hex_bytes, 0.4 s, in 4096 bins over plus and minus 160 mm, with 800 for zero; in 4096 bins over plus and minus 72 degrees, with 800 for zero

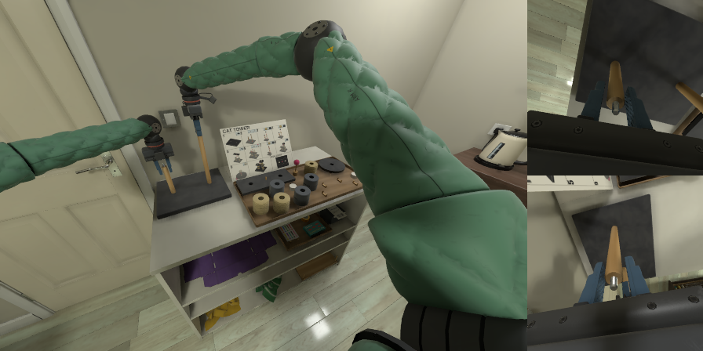R -290 290 760, 0 100 0, 44 0 -90, 30. L -450 446 680, 0 100 0, 85 0 52, 30. Base. Head -22 34. Camera 1463, 0 57 82, 100 -1 0

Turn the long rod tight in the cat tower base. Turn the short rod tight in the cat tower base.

8078007F87F78042B4BAC7F88067FB7FF8002C4B93800800800800800
